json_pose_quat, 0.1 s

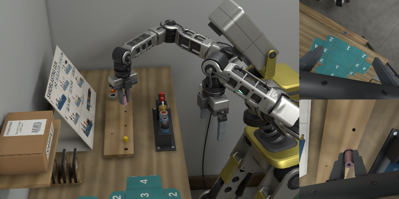R 466 -327 111, 1 0 -100, -97 -24 -1, 18. L 350 270 355, 0 0 -100, 0 100 0, 110. Camera 891 1368 1244, -25 -80 -55, -95 32 -3
{"right": {"position": [0.466, -0.327, 0.111], "rotation": [0.002, -0.789, 0.615, -0.004], "gripper": 0.018}, "left": {"position": [0.350, 0.270, 0.355], "rotation": [0.000, 0.000, -1.000, 0.000], "gripper": 0.110}}

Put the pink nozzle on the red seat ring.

{"right": {"position": [0.426, -0.279, 0.127], "rotation": [0.001, -0.789, 0.615, -0.001], "gripper": 0.013}}
